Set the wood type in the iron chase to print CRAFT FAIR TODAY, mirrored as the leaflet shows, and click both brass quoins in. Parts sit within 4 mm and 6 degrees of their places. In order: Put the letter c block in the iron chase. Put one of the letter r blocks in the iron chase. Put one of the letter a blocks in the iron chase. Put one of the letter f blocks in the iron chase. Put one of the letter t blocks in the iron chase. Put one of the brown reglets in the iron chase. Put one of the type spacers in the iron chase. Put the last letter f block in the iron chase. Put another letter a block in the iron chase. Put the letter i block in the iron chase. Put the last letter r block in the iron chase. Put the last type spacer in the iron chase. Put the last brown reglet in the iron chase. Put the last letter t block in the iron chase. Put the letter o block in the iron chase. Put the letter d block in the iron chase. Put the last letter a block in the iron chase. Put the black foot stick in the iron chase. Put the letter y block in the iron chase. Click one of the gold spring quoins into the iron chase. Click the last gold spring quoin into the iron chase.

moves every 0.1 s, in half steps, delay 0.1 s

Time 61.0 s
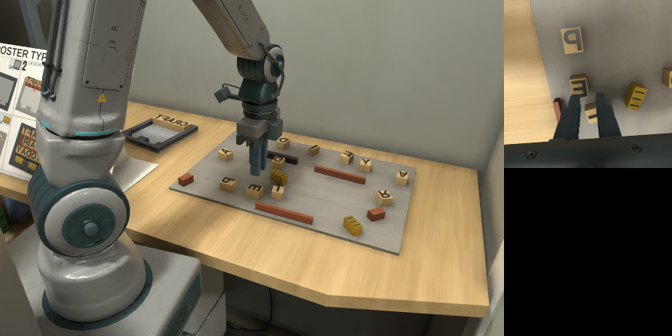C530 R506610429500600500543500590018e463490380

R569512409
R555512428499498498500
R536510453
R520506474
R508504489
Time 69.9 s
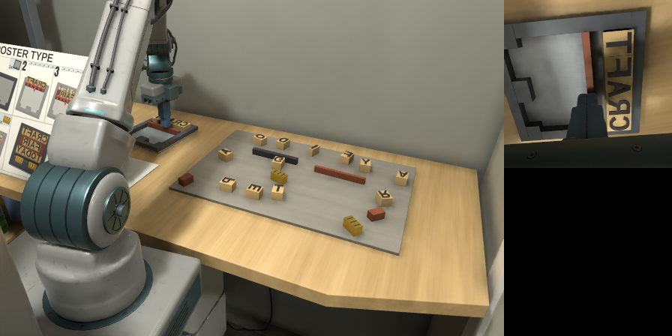C530 R438619507500600500553500585000e453517431

R482510500
R492516502
R498520501
R500516500
R501512502
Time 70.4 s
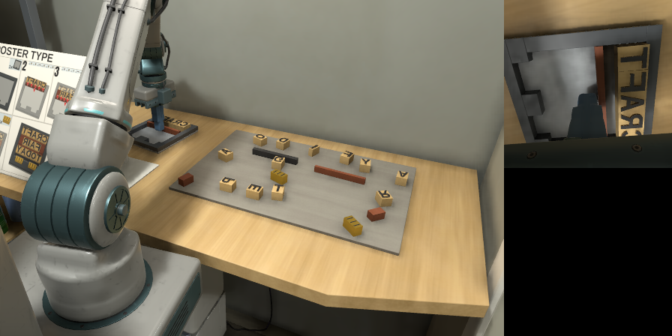C530 R434622506500600500553500585000e451518432

R504504507
R507500510
R508500511
R507500510
R505500509
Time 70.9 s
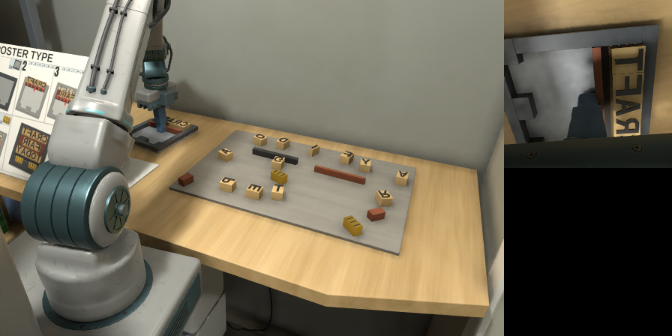C530 R435623508500600500553500585000e452519433

R504500507
R503500505
R505500504
hold
hold
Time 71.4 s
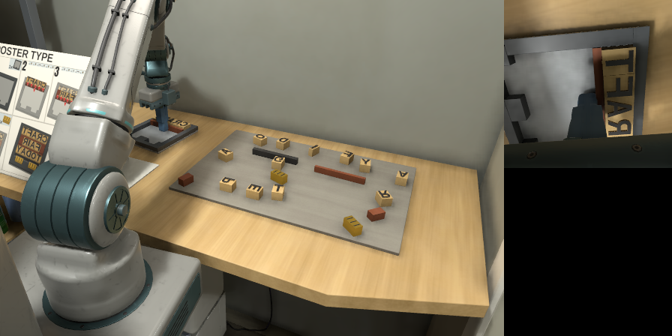C530 R436623509500600500553500585000e452521434

R500500500
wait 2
R499498498
R497494495
R497488495
R499480498
R500468500
